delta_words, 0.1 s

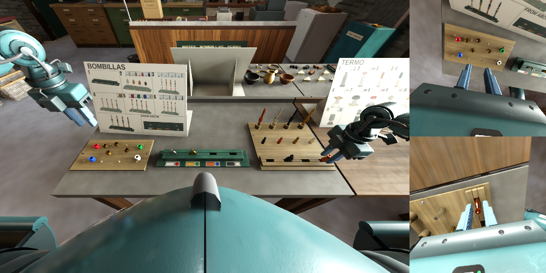R 468 448 274, 0 100 0, 0 0 -100, 24. L -377 303 315, -1 100 0, 100 1 0, 30. Base. Head 0 50. Camera 492, 0 77 64, 100 0 0

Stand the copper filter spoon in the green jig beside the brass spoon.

R close 18 L right 0 tipaway 0 B500500500
